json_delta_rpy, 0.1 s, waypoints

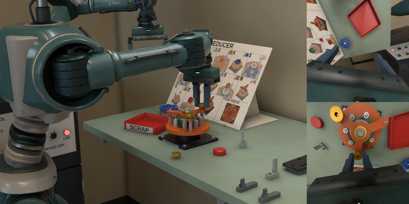R 521 62 111, 1 1 -100, -54 84 0, 24. L 439 319 223, 0 0 -100, -97 26 0, 110. Base. Camera -191 -1375 554, 34 90 -26, 93 -36 -4

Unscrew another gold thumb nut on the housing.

{"right": {"position": {"x": 1.0, "y": -0.4, "z": -0.5}, "rotation": {"roll": -0.3, "pitch": -0.3, "yaw": -0.8}, "grip": 0.31}, "left": {"position": {"x": 0.5, "y": -0.3, "z": -0.2}, "rotation": {"roll": -0.4, "pitch": -0.3, "yaw": 0.0}}, "base": {"forward": -0.5, "left": -0.2, "turn_left": 0.0}}
